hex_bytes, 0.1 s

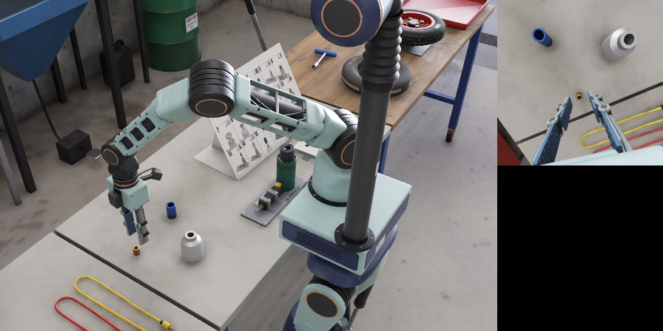R -310 1128 1110, 2 100 0, 73 -1 -69, 40. Base. Camera 2029, -1 63 78, 100 1 0

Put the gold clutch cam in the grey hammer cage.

7E07FB838800800800B51800800800
